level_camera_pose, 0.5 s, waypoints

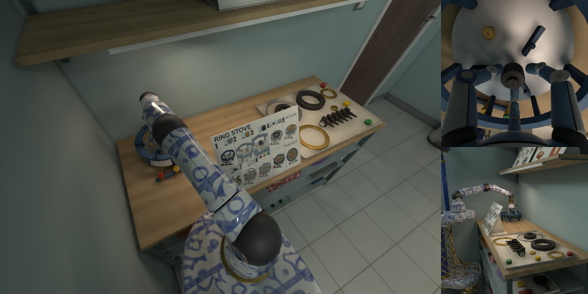R -287 738 616, 1 100 0, 88 0 48, 46, tips 0 -30 146, 27 15 146, -28 16 146. Base. Camera 1600, 0 79 61, 100 0 0
R428685404501600500588500548046t500500500i500500500m500500500 B500500500

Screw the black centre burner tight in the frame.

R428685404500600499505501600046t500501500i501501500m499501500
